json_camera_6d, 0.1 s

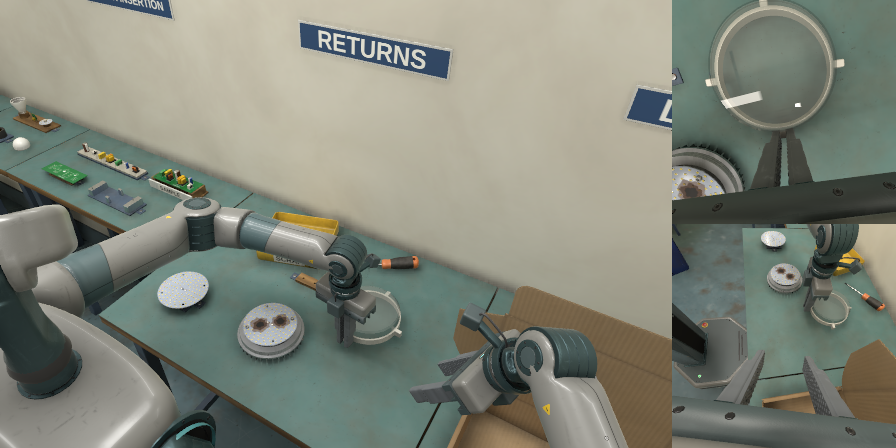R 157 252 799, -38 37 85, 74 -43 52, 60. L 21 267 1154, 1 78 63, 79 38 -48, 9. Base. Camera 968, -1 -78 -63
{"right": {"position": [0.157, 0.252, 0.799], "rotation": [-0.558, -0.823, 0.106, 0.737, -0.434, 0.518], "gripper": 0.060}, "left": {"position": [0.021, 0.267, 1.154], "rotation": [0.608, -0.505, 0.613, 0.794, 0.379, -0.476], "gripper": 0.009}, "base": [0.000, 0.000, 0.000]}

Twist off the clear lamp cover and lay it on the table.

{"right": {"position": [0.157, 0.252, 0.799], "rotation": [-0.559, -0.822, 0.105, 0.737, -0.435, 0.518], "gripper": 0.060}, "left": {"position": [0.021, 0.278, 1.164], "rotation": [0.608, -0.509, 0.609, 0.794, 0.377, -0.477], "gripper": 0.000}, "base": [0.000, 0.000, 0.000]}
